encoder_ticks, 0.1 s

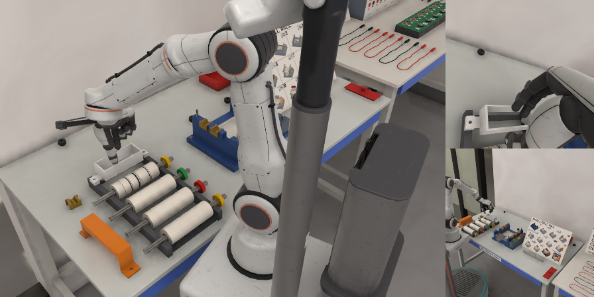R joints -4 4 123 -65 47 78, 580 -65 935, 1 -5 -100, 67 -74 4, 40, tips 21 36 177, 34 97 178, 9 97 178, -14 57 94, -31 55 85. Torso joints 470. Base. Camera -212 651 1762, 39 -67 -63, -86 -50 0
2000,2095,3452,1310,2578,2932,40,21,36,177,34,97,178,9,97,178,-14,57,94,-31,55,85,470,0,0,2048

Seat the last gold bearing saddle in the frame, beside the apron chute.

1961,2118,3438,1334,2507,2906,39,21,36,177,34,97,178,9,97,178,-14,57,94,-30,55,84,470,0,0,2048
